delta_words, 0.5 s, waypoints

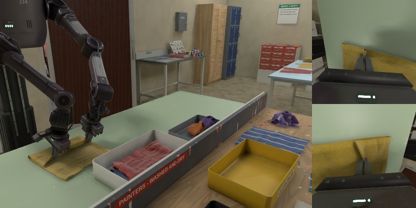R -438 531 906, -33 91 24, -74 -41 53, 3. L -336 532 1057, -34 91 24, 74 41 -53, 5. Base. Camera 562, 0 31 95, 100 0 0

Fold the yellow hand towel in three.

R right 1 near 1 tipaway 0 open 1 L right 2 down 1 away 1 tipaway 0 open 1 B500500500
